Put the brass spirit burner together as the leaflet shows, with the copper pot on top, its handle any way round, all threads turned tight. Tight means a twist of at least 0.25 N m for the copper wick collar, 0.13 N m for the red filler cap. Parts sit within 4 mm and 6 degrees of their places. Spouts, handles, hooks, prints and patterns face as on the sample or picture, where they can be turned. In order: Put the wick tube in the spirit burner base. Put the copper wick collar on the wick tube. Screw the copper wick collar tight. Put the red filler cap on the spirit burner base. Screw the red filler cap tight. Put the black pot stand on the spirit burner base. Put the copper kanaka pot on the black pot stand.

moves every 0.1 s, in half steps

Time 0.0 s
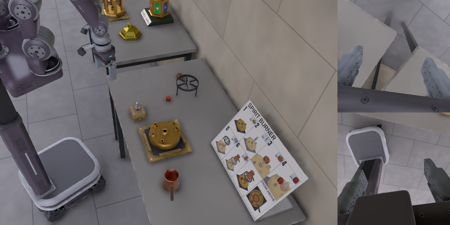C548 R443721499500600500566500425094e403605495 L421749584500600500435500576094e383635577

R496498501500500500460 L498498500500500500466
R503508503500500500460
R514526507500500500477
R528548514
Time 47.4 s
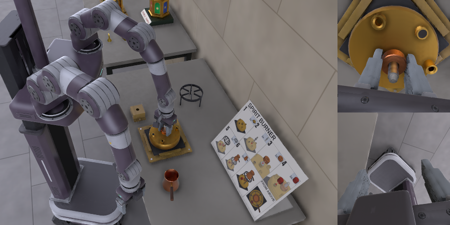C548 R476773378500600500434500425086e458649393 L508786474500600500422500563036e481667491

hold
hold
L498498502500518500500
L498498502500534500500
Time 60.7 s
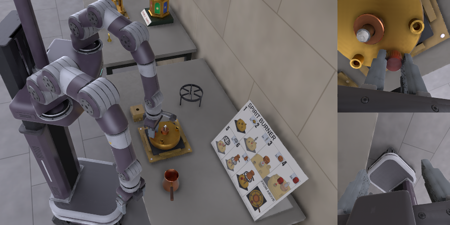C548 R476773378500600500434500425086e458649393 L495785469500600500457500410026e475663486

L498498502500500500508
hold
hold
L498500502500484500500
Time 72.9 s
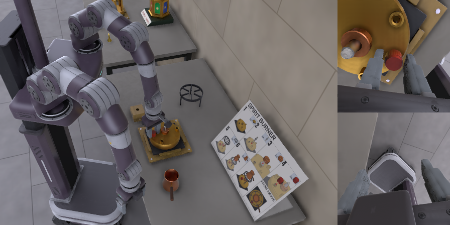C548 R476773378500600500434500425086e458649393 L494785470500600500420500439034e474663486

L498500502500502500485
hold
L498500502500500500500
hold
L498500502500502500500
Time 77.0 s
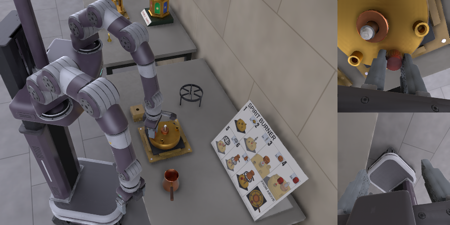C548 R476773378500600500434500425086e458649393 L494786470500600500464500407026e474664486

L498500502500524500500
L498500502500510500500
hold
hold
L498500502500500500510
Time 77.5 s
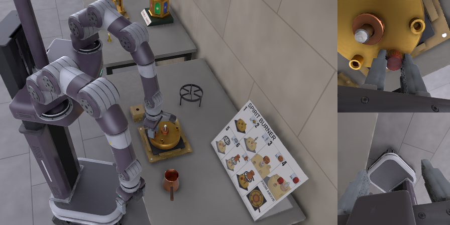C548 R476773378500600500434500425086e458649393 L494786470500600500457500410026e474664486

L498500502500500500508
hold
hold
L498498500500484500500
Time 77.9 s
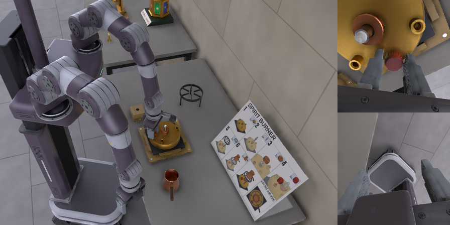C548 R476773378500600500434500425086e458649393 L494786470500600500457500410034e474664486

L498498500500446500500
L498498502500414500500
L498498502500400500500
L498498502500398498500
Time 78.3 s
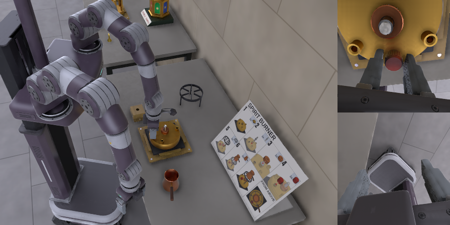C548 R476773378500600500434500425086e458649393 L494786470500600500508500400034e474664486

L498498502500400498500
L498498502500400500500
L498498502500398500500
L498498502500400500500
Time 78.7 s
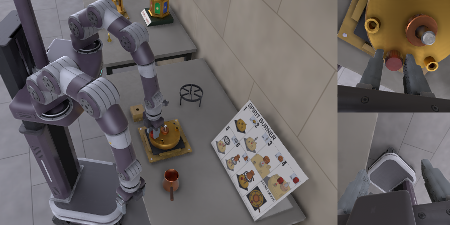C548 R476773378500600500434500425086e458649393 L494786470500600500573500432034e474664486

L498498502500400500500
L500498500500414500500
L500498500500452500500
L498498502
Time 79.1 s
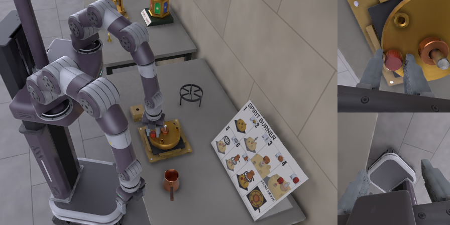C548 R476773378500600500434500425086e458649393 L494786470500600500598500481034e474664486

hold
hold
L498498502500500500486
hold
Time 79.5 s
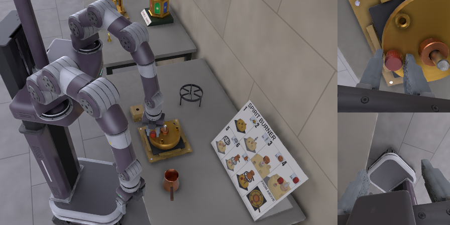C548 R476773378500600500434500425086e458649393 L494786470500600500599500483032e474664486

hold
hold
L498500502500516500500
L498500502500554500500
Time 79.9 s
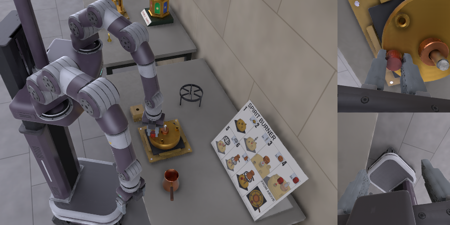C548 R476773378500600500434500425086e458649393 L494786470500600500598500482026e474664486

L498500502500588500500
L498500502500602500500
L498500502500604500500
L498500502500602500500
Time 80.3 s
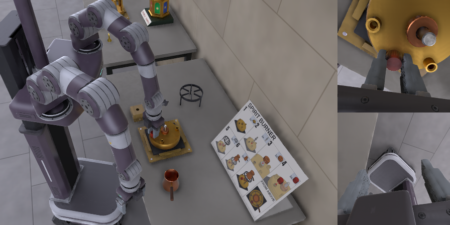C548 R476773378500600500434500425086e458649393 L494786470500600500562500421026e474664486

L498500502500596500500
L498500502500584500500
L498500502500568500500
L498500502500550500500
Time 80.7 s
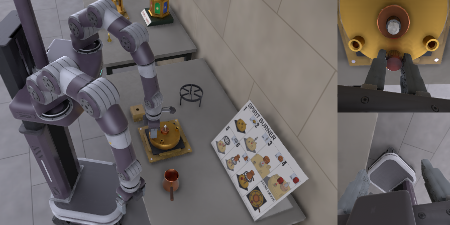C548 R476773378500600500434500425086e458649393 L494786470500600500506500400026e474664486

L498500502500532500500
L498500502500518500500
hold
hold
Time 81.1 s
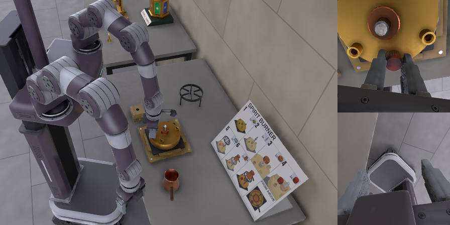C548 R476773378500600500434500425086e458649393 L494786470500600500491500400026e474664486

L498498502500502500510
L498498502500502500509
hold
hold
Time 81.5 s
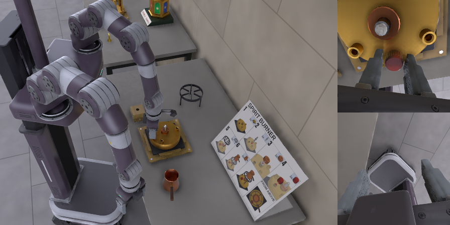C548 R476773378500600500434500425086e458649393 L494786470500600500490500400035e474664486

hold
L498480500
L498456502
L509434523500494500500
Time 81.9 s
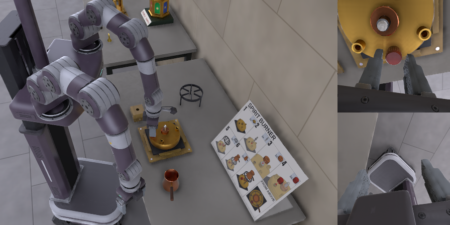C548 R476773378500600500434500425086e458649393 L494782470500600500490500400035e474660486

L519426549500486500500
L534432570500482500500
L546448584500482502500
L555468590500482502500
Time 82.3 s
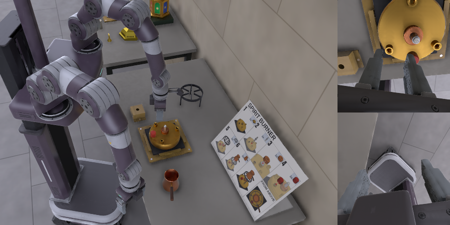C548 R476773378500600500434500425086e458649393 L503767485500600500503500400035e476648498

L561484589500482500500
L566496590502482500500
L568504589502482500500
L569512589502482500500
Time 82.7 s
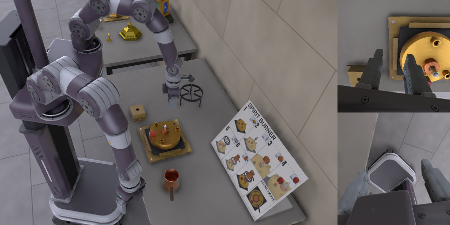C548 R476773378500600500434500425086e458649393 L517767503499600500516500401035e483649511

L571516586500482500500
L569518587500482500500
L569520587502482498500
L569520587502482498500
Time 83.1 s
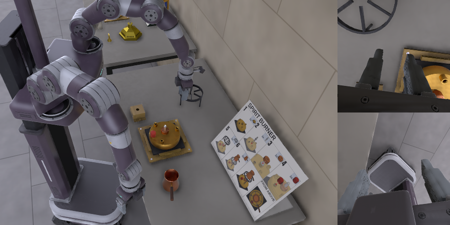C548 R476773378500600500434500425086e458649393 L532771520499600499528500404035e490656523

L569518587502482498500
L569516589502482498500
L569516587502484500500
L558514575502486500500
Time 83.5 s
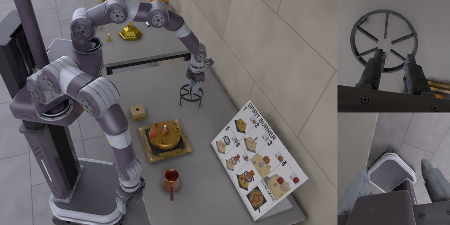C548 R476773378500600500434500425086e458649393 L544774536499600499538500408035e495668534

L544510558502488498500
L526506533
L509502512500496498500
hold
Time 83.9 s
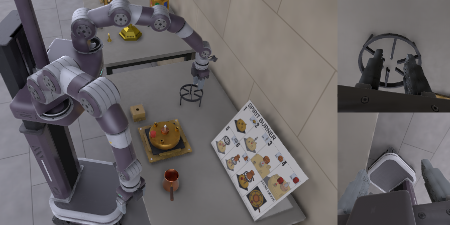C548 R476773378500600500434500425086e458649393 L551775544499600499544500410035e497675539

L498498500
hold
hold
L498498500500500500481
hold
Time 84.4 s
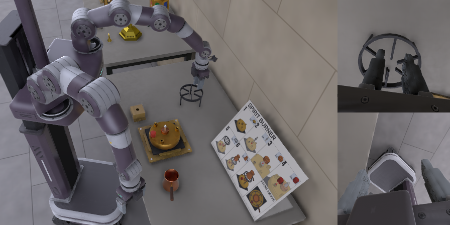C548 R476773378500600500434500425086e458649393 L551775544499600500544500410016e497675539

hold
hold
L498504502
L498516502
L498528502502502498500
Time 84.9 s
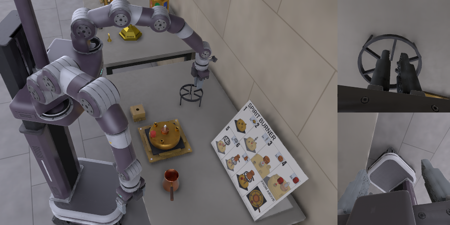C548 R476773378500600500434500425086e458649393 L551777544499600500544500410016e497677539

L497540503
L496540501
L498534500500500500500
L498522500
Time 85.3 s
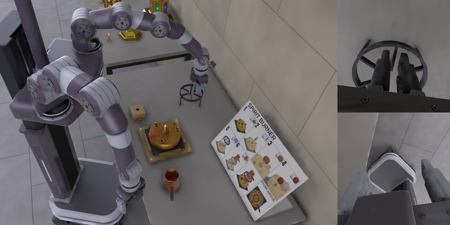C548 R476773378500600500434500425086e458649393 L551784544500600500543500410016e497684539

hold
hold
hold
hold
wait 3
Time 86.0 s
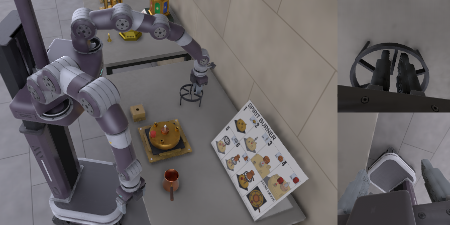C548 R476773378500600500434500425086e458649393 L551786544500600500543500410016e497686539

L498498500500500500484
hold
hold
hold
L497490497500498500500
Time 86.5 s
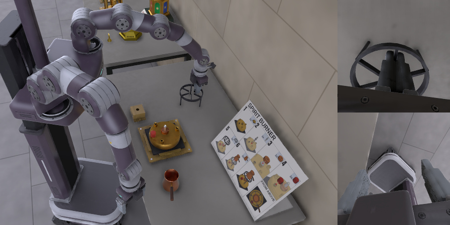C548 R476773378500600500434500425086e458649393 L551786544500600500543500410003e497686539

L494472491500494500500
L487452480500486500500
L476438458500474500500
L466436440500466500500
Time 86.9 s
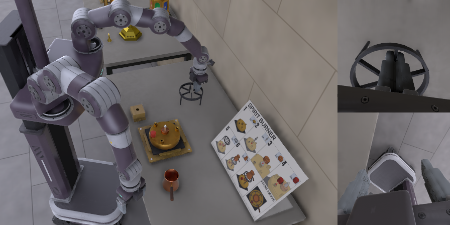C548 R477773378500600500434500425086e458649393 L549779540501600501552500415003e496675536

L462438431498462502500
L461444427498462502500
L461448427498462502500
L458450425498460502500
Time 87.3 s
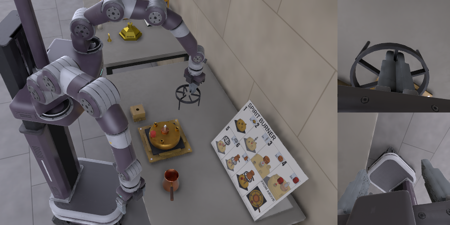C548 R476773378500600500434500425086e458649393 L542769526501600501571500430003e493660527

L456454424498460502500
L455460420498462500500
L455468418498462500500
L451476419498462502500
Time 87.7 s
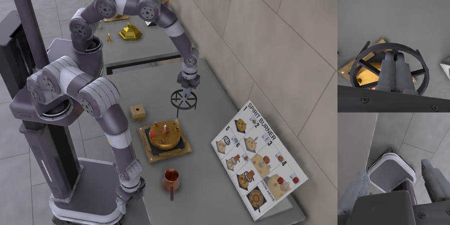C548 R476773378500600500434500425086e458649393 L533760510501600500588499453003e487650517

L447482420498462502500
L439486424500466502500
L429490424
L427494431498494500500
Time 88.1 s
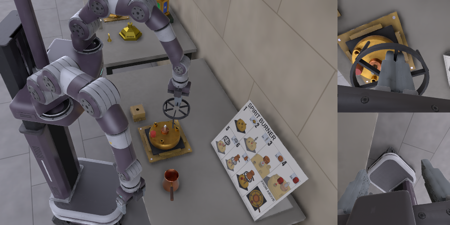C548 R476773378500600500434500425086e458649393 L520758491501600501597500477003e480645506

L434498445
L451500466
L474500485
hold
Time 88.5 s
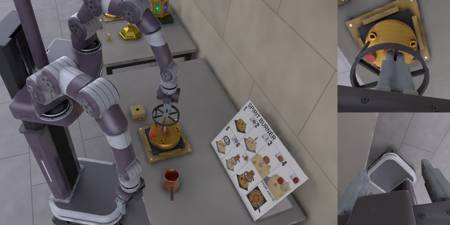C548 R476773378500600500434500425086e458649393 L510758483500600501597500478003e476643501

hold
hold
L496516501
L496538501498500500500
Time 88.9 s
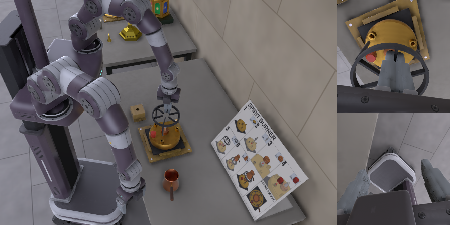C548 R476773378500600500434500425086e458649393 L510759482500600500597500478003e476644500

L497544503
L499538504
L498530502
L497522503
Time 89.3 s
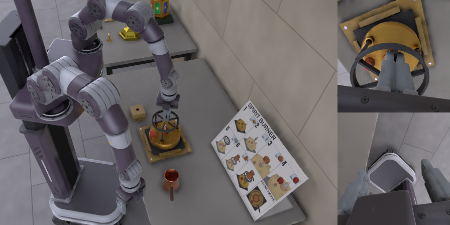C548 R477773378500600500434500425086e458649393 L510769482500600500597500478003e479651499

L496516501
L498514500
L498508502
hold
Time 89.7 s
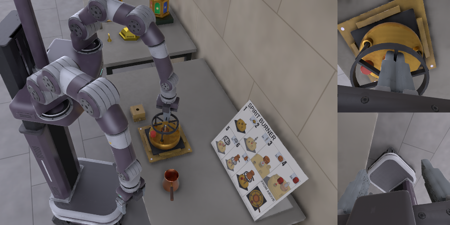C548 R476773378500600500434500425086e458649393 L510772482500600500597500478003e480654498

hold
hold
L498500502500500500512
hold
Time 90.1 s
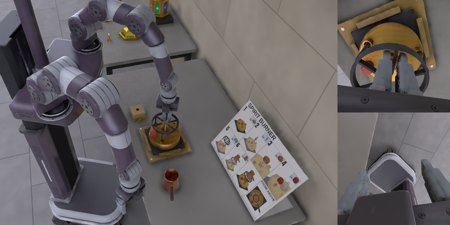C548 R476773378500600500434500425086e458649393 L510772482500600500597500478015e480654499

hold
hold
R501498504 L498496502
R512500516500504500500 L498478502
R530502532500508500500 L495458505
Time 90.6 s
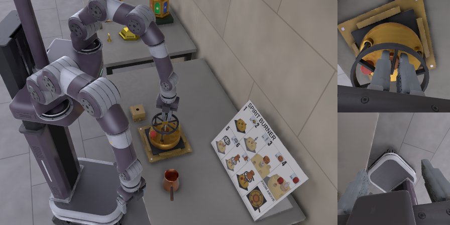C548 R478773379500600500433500426086e459649394 L510771482500600500597500478015e480653499

R548504549500514500500 L486448530
R561504562500518498500 L472450558
R567506571500518498500 L462468578
R570506574500518500500 L455490588
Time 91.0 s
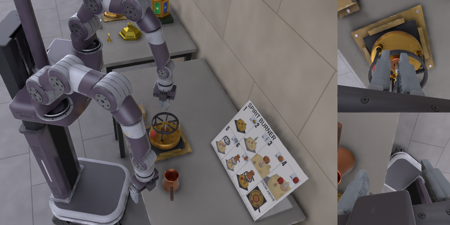C548 R490775390500600499425499434086e467651403 L505761492500600499597499478015e476642506

R572508572502520500500 L451508591
R573508569502520498500 L453518591
R569508570502520498500 L453524589
R567506567502518498500 L453526589
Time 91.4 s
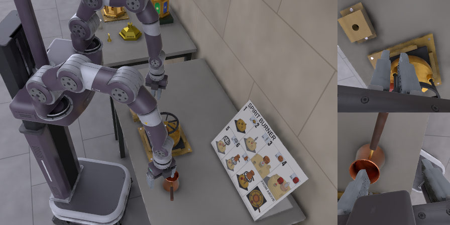C548 R505777405499600500416499446086e475656415 L495765511500600499597500478015e476641516

R556504555502514498500 L453526589
R540502540500510500500e512512518 L454524584e499518560
R519500522500506500500e512510516 L460520569
R506500509e504504507 L470514550
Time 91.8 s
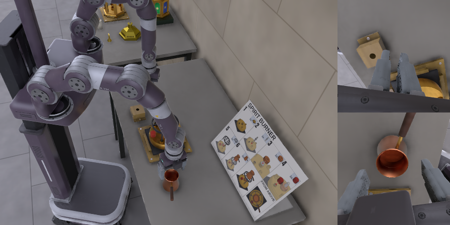C548 R514778414499600500412499453086e479660421 L487770528500600500597500478015e476644529

Re500502500 L483508524
hold
L498500500
hold
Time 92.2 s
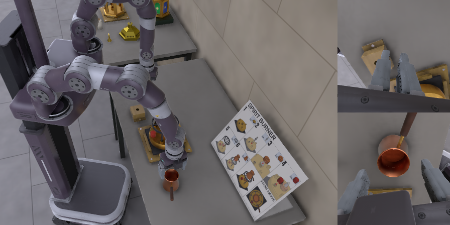C548 R514778414500600500412500453086e479660422 L485771531500600500597500478015e476645531

L498498500
hold
R498500500
R498512500
R498526500
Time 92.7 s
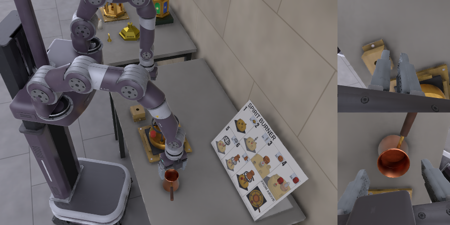C548 R514779414500600500412500452086e479661421 L485771531500600500597500478015e476645531

R498536502
R498542502
R500536500
R498526500
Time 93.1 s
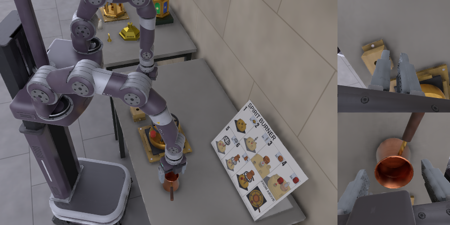C548 R514788414499600500412499452086e480668421 L485771531500600500597500478015e476645531

R498512500
hold
hold
hold
hold
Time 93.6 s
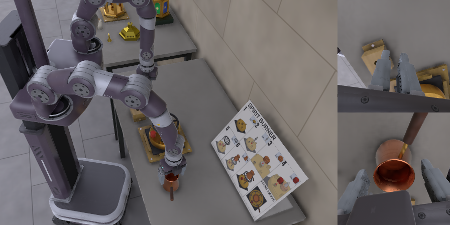C548 R514789414500600500412500452086e481670421 L485771531500600500597500478015e476645531

R498498500500500498469
hold
hold
hold
R498486502
